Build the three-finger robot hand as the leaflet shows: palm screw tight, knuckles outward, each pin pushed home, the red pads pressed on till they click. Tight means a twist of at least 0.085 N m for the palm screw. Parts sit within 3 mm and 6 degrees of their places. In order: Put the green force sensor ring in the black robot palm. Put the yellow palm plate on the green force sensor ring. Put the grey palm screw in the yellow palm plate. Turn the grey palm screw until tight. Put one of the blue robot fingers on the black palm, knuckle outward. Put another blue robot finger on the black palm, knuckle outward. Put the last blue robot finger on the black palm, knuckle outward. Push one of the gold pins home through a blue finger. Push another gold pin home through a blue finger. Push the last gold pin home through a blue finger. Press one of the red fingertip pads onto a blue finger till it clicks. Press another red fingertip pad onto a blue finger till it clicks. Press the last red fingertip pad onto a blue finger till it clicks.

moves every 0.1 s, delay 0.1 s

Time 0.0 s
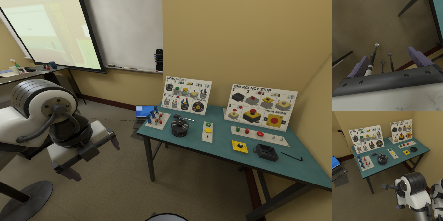C535 R449581301499599512566492574110e414568223 E501535

hold
B501501500
B502505498
B504510496
B507516494
B509520493
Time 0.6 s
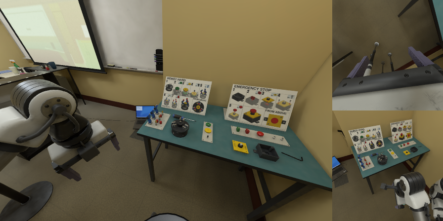C535 R448581301499599512566492574110e414568223 E501535

B511525491
B513529489
B515533488
B517536487
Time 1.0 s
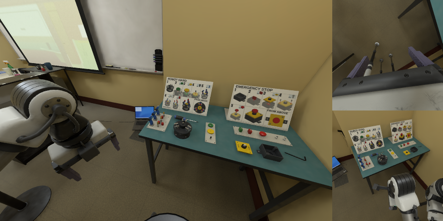C535 R448581301499599512566492574110e413568224 E501535

B518538486
B519541484
B520543484
B521544483
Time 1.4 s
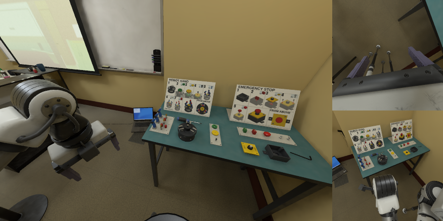C535 R448581301499599512566492574110e412568224 E501535

B521544484
B520544483
B520544484
B520543484
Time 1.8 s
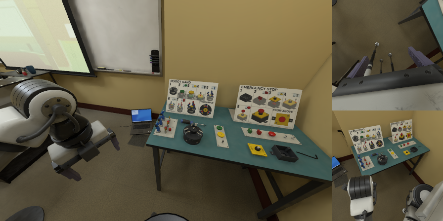C535 R449581301499599512566492574110e412568224 E501535

B519541485
B517538485
B516535487
B515532488
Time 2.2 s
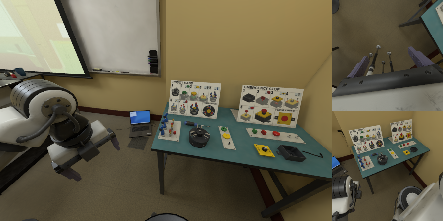C535 R449581300499599512566492574110e413568224 E501535

B513528490
B511524491
B509519493
B507515494
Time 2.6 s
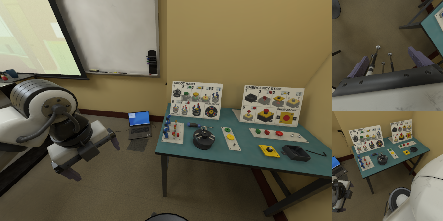C535 R449581301499599512566492574110e414568223 E501535

B504510496
hold
hold
hold
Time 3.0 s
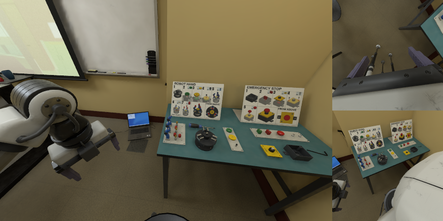C535 R449581301499599512566492574110e415568223 E501535

hold
hold
hold
hold
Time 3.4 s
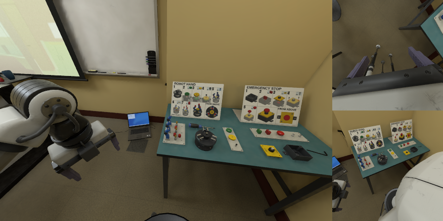C535 R449581301499599512566492574110e414568223 E501535

E494501
E473506
E443512
E416518
E406520
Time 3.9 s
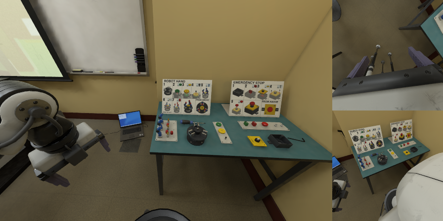C537 R437580290497599511552492585110e417567208 E491537

E419518
E448511
hold
hold
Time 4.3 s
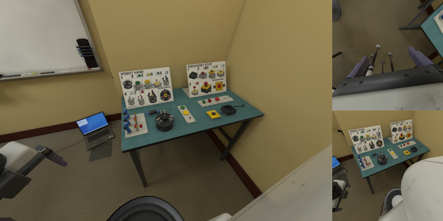C541 R423579271494599510527492596110e426566187 E475541

hold
hold
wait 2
R504502506501502500460e503492499
R509504514502504500460e506482498
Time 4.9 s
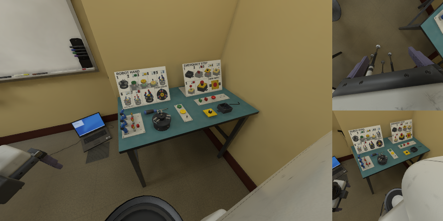C541 R422579271494599510526492596110e427565186 E474541

R517508526503507499460e500480506
R523511536505509499500e490488515
R528513544506511499500e479496526
R531514548507512499466e474500534
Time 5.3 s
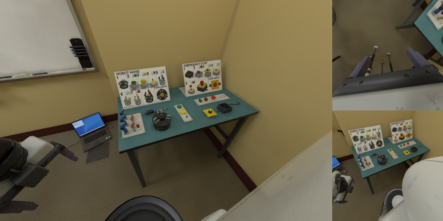C541 R430582283496599516536487592087e424559191 E474541

R533515550507513499500e473499540
R533515551507514500500e474498543
R533515551507513500500e476497546
R533515550507513500500e479496548
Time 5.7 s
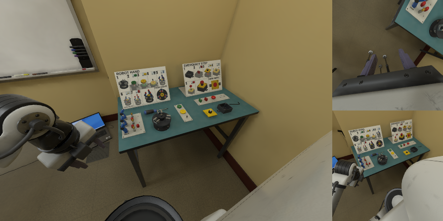C541 R444589304500597525553479582060e413557209 E474541

R532515550507513501500e481497552
R532515551508513502500e484498554
R533515551508513502500e488498556
R533514550508513502500e492498557
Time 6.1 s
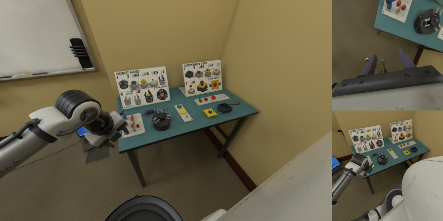C541 R457595324504594533567473569060e406555232 E474541

R532514550508513502500e496500558
R532515551508512503500e499500558
R532515551508512503500e503500557
R533515550508512504500
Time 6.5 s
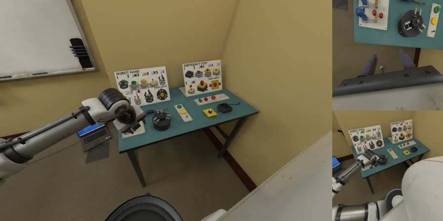C541 R473602348508590543581469550060e406555256 E474541

R532514550508512504500
R532514551508512505500
R532515551508512505500e517505553
R532515550508512505500e520505550
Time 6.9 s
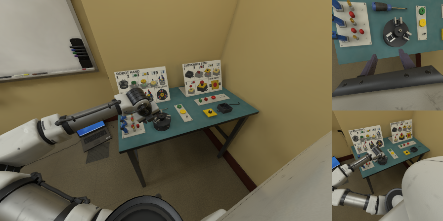C541 R484608366510586549589470534060e411557280 E474541

R532514550508511505500e522508548
R532514551509511506500e524509546
R532515551509511506500
R532515550508511507500
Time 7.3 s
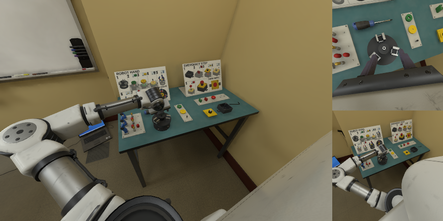C541 R498614387512581557596475516060e421560299 E474541

R532515550508510507500
R532515551509510507500
R532515550509510507500e535513535
R531515550509509508500e538511533
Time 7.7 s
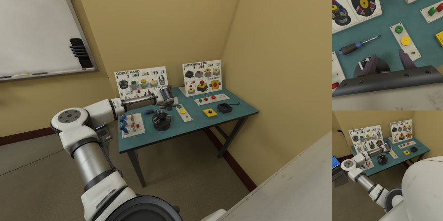C541 R513620410514575564599485497060e435566315 E474541

R531515549509509508500e540512531
R530516547508509508500
R524518540507507506500
R518520532505505505500
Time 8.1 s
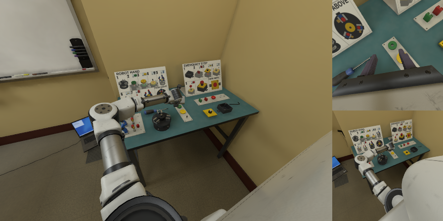C541 R524626427514570570599496485060e451572327 E474541

R511521522
R506521513502501501500
R501517507
R500511504
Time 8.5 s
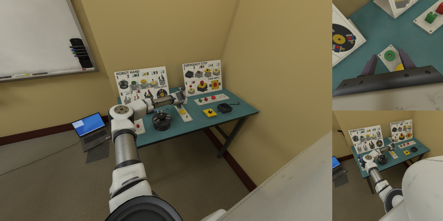C541 R528635435514568572598500481060e457578330 E474541

R500506501
hold
hold
hold
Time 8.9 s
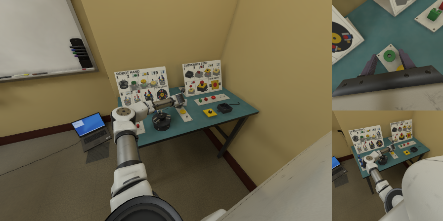C541 R528637436514568572598500481060e457579330 E474541

hold
R501503502500500500494
R501507504
R502511505500500501500
R502513506
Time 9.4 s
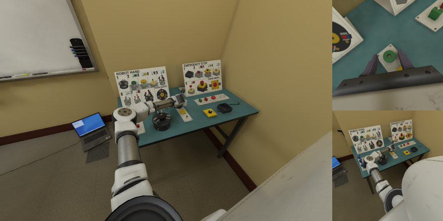C541 R529639437514568572598500481054e459580331 E474541

R502514505
R501512504
R501507502
R500503501
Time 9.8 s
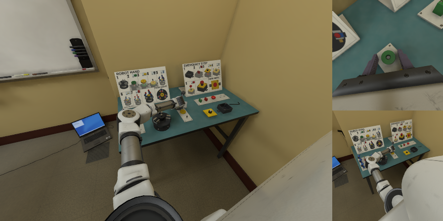C541 R530644439513568572598501481054e461583331 E474541

hold
R500501500
R500501499500500500460
R500500499500500500460
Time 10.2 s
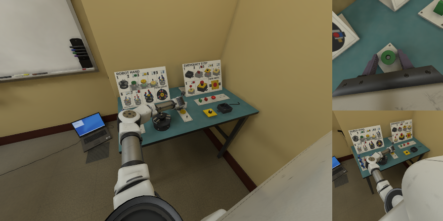C541 R530644439513568572598500481054e461584331 E474541

R500500500500500500460
R500500501500500500460
R500500500500500500490
R500500500500500500490
R500500500500500500490
hold
